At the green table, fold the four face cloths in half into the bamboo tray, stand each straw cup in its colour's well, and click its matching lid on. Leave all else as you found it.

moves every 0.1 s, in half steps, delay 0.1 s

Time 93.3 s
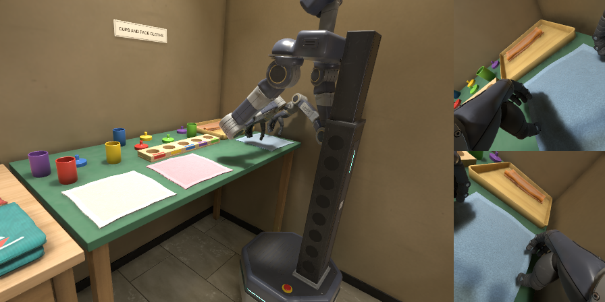C519 R582588623496600498423499564052t515514625i521580626m504580625r487581622l472583610e633570545 L549588584502600505577502436052t515487625i521420625m504420625r488420621l472417609e513559514

R500510497 L501512499
R503516497 L501516499
R503520497 L501520499
R503520497 L500522497
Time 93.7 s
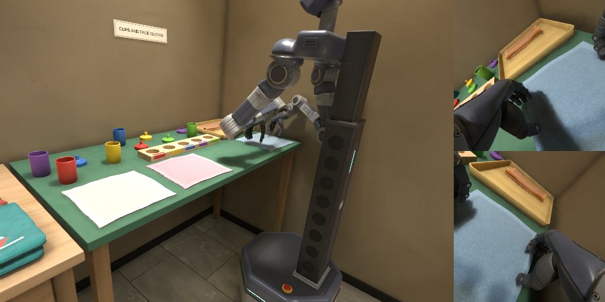C519 R583592622496600498423499564052t515514625i521580626m504580625r487581622l472583610e633569543 L549591584502600505577502436052t515487625i521420625m504420625r488420621l472417609e513560512

R502520496 L500520497
R503516497 L501516499
R501512499e496494487 L501514499
R501508499e495496491
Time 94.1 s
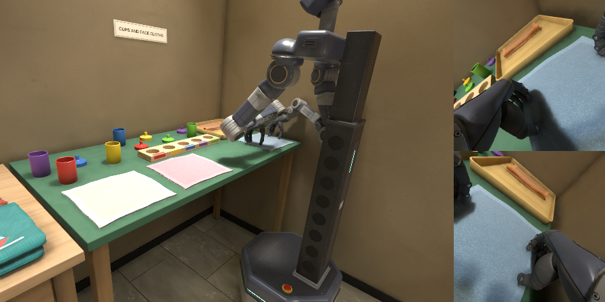C519 R583595622496600498423498564052t515513625i521580626m504580625r487581622l472583610e634568541 L549595584502600505577502436052t515487625i521420625m504420625r488420621l472417609e514560510

hold
hold
hold
Rt500509500i500491500m500492500r500491500l500493500 Lt500491500i500508500m500508500r500508500l500509500
Rt500512500i500488500m500488500r500488500l500489500 Lt500487500i500512500m500512500r500512500l500512500
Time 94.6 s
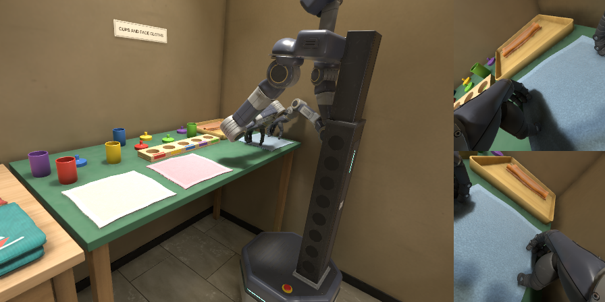C519 R583595622496600498423498564052t515514625i521580626m504580625r487580622l472582610e633568541 L549595584502600505577502436052t515487625i521420625m504420625r488420621l472418609e514560510

Rt500512500i500487500m500488500r500488500l500490500 Li500512500m500512500r500512500l500512500
Rt500499499i500493499m500488499r500494500l500490500 Lt500487500i500510500m500512500l500505500
Ri500494499m500494499r500495500l500496500 Lt500494499i500505500m500505500r500505500l500505500
Rm500494500r500496500l500496500 Lt500499499i500504500m500506499r500504500
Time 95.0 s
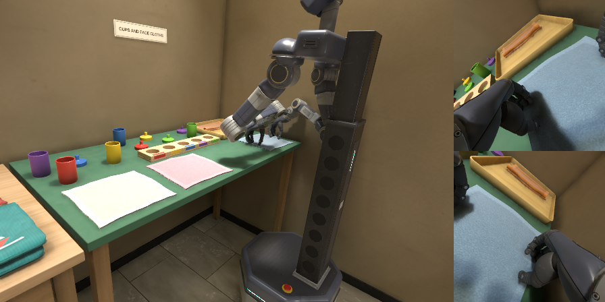C519 R583595622496600498423498564035t515517625i521567625m504568625r487567622l472569610e633568541 L549595584502600505577502436029t515477625i521434626m504432626r488433622l472431609e514560510

Rt500510499i499496499m500499499r500495500l500496500 Lt501483495i499508498m500505498r500507500l500507500
Rt502527495i499490497m500495498 Lt503469490i499514495m500508497
Rt504541487i499483494m500491496 Lt504464486i499516493m500510496
Rt504537485i499482493m500489496r500497500l501497500 Lt502479491i500510496m500507498r500502500l500502500
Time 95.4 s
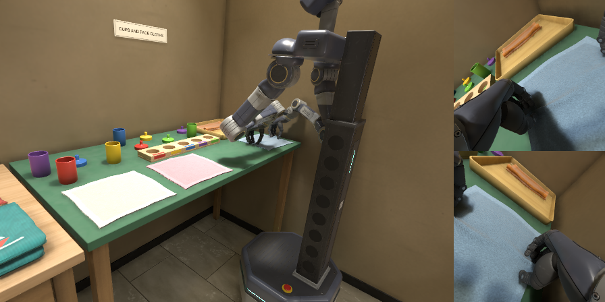C519 R583595622496600498423498564024t515525624i521561624m504566625r487562622l472565610e633568541 L549596584502600505577502436008t516462621i521443623m504436624r488439622l472437609e514560510

Rt502522490i499485495m501490498r500496500l501495500 Lt501493497i500506498r500502500l500502500
Rt502517493i500486496r500495500l500495500 Lt500501502i500505499m500500501r500503500l500503500
Rt501514495i500487496m500495500r500495500l500495499 Lt500505504i500504500r500503500l500503500
Rt501509497i500489497r500495500l500495499 Lt500507504i500503500m500499502r500503500l501503500
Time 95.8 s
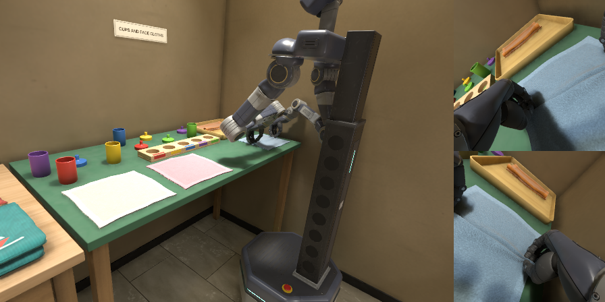C519 R583596622496600498423498564002t516540620i520557624m505557623r487558622l473560610e633568540 L549596584502600505577502436000t516451618i521443623m504443623r488442622l472440609e514560510

Rt500505499i500491498m500497500r500495500l500496500 Lt500507503i500502500r500503500l501503500
Rt500501500i500493499m500498500l500497500 Lt500507503l500503500
Rt499500501i500495499m500499501r500497500l500497500 Lt500508503i500501500r500502500
Rt499499501i500496499 Lt500508503i500500501
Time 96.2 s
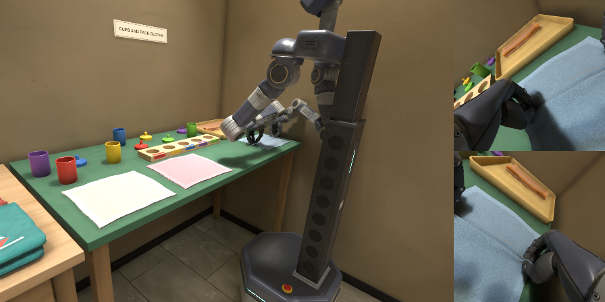C519 R583595622496600498423498564003t517537622i521555625m504556624r487551622l472553609e633568541 L549595584502600505577502436000t516457621i521444624m504443624r488446622l472445609e514560510

Rt499498501
Rt499502500i500495499m500498500r500499499l500499500 L501500499t499508502m500499501
Rt500510497i499491497m500496499 L501496499r500501500l500501500
R503504497t501516494i499488496m500495498r500499500 L503492497t499507502
Rt501515495r500499500l500499500 L503488497i500499500
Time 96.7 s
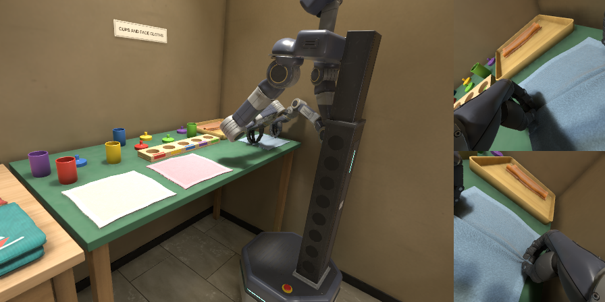C519 R583595622496600498423498564002t516537623i521554625m504554625r487550621l472552609e633568541 L549595584502600505577502436003t515462622i521444625m504442625r488447622l472445609e514560511

R503502497t500513496i500489497r500498500l500498500 L501486499t500506502i500495500m500497500r500495500l500497500
Rt500511497i500490497m500496499 L500486500t500509501i500492500m500495500r500489500l500489500
Rt500508497i499491497r500498500l501498500 L500488500t500507501
Rt499506499i499493498m500497500r500498500 Lt500503500
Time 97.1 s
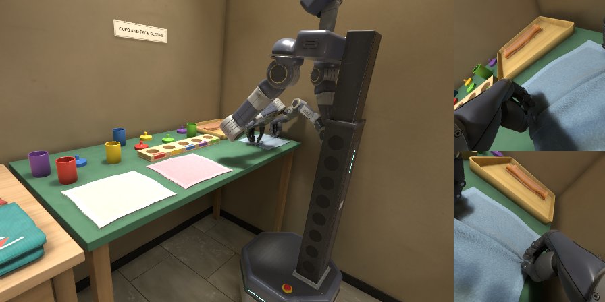C519 R583595622496600498423498564001t517537623i521553626m504553625r487548622l472550609e633568541 L549592584502600505577502436017t515470624i521438625m504438625r488439622l472437609e514560511

Rt499504499i499494498 Li500499500
Rt499503500m500498500 Lr500499500
hold
Rt499502500i500495499
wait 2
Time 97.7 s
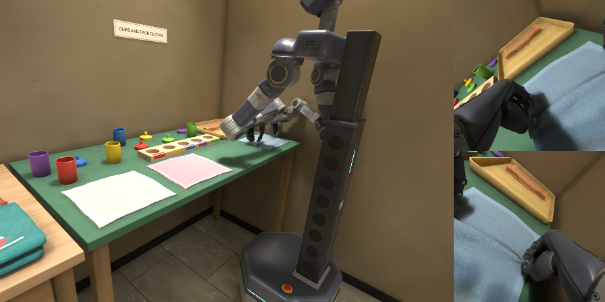C519 R583595622496600498423498564002t516536625i521552626m503552626r487547622l473549609e633568541 L549592584502600505577502436018t515470624i521437625m504437625r488436622l472435609e514560511

L501500501
hold
L501500499
hold
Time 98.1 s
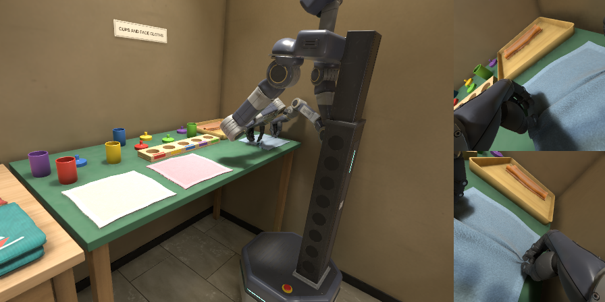C519 R583594622496600498423498564002t517535625i521552626m504552626r487547622l473549609e633568541 L549592584502600505577502436018t515470624i521437625m504437625r488436622l472435609e514560512

hold
L500500500t500503500i500497500m500496500r500496500l501496500
L499500501t500511500i500488500m500488500r500489500l500488500
L499498501t500516500i500484500m500484500r500487500l500487500
Lm500487500r500488500l500489500
Ll500493500
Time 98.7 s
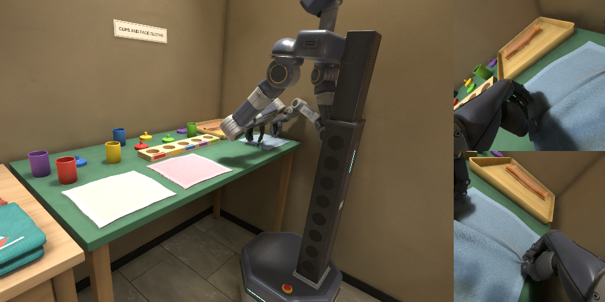C519 R583594622496600498423498564002t517535625i521552626m504552626r487547622l473549609e633568541 L549592585502600505577502436044t515482624i521423625m504424625r488424622l472423609e514560512

Lr500496500
hold
hold
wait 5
R503500497 L503494497e495494507
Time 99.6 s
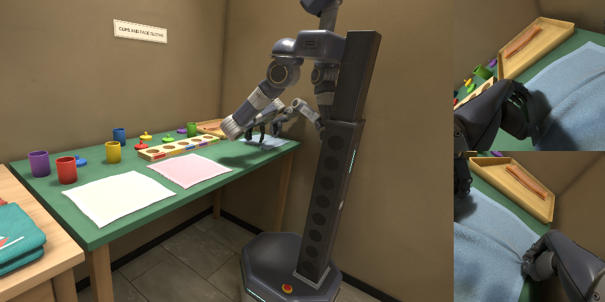C519 R583594622496600498423498564002t517535625i521552626m504552626r487547622l473549609e633568541 L549592585502600505577502436052t515487624i521420625m504419625r488419622l472418609e514560512

R503494497 L506486495
R503492497 L510486491
R501488499 L512490489
R500486497t499503499 L518494484
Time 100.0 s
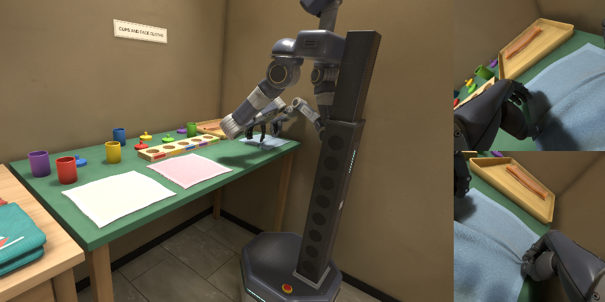C519 R583593622497600498423499564002t516535625i521551626m504552625r487547622l473549609e633569542 L550590583502600505577502436052t515487624i521420625m504419625r488419622l472418609e514559513

R500488497m500498500 L522500480
R500492500 L522504477
R500494500 L520504480
R501494499 L515508484
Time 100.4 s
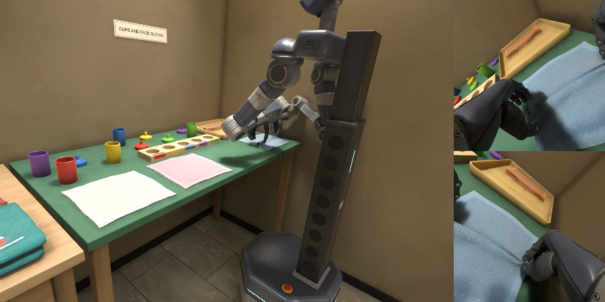C519 R583591622496600498423499564000t515536624i521549625m504550626r487547622l473549609e633569543 L555590579502600505577502436052t515487624i521420625m504419625r488419622l472417609e516561512

Rt500501500i500509501m500506500r500508500l499508500 L509512492
R501496499i500508501 L504516496
Ri500507501r500508500 L502520496
Ri500502499l500504500 L502520496e496500496
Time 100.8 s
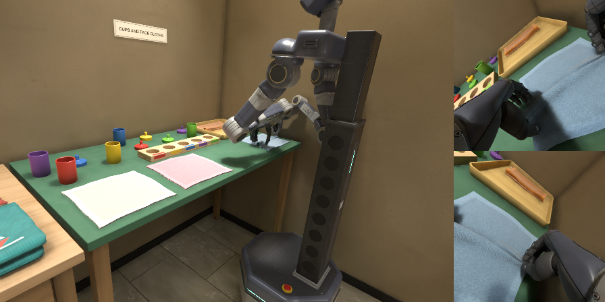C519 R583590622496600498423499564003t515537624i521556626m504555625r487554621l472556609e633569543 L556593578502600505577502436052t515487624i521420625m504419625r488419622l472417609e517562510

R500498497i500500499 L503518497
Rr500501500 L501510499
L501504499
hold
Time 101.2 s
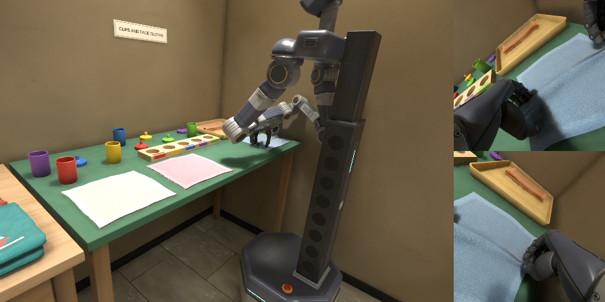C519 R583590622496600498423499564004t515537624i521556625m504556626r487557621l472559609e633569543 L556596578502600505577502436052t515487624i521420625m504419625r488419622l472417609e516562510

Lt500500501m500500501
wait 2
Lt500509500i499490500m500491500r500492500l500492499
Lt500520499i500482500m500480500r500483500l500485496
Lt500527498i500480500m500473499r500484499l500485495
Lt500528496i500489500m500477498r500489499
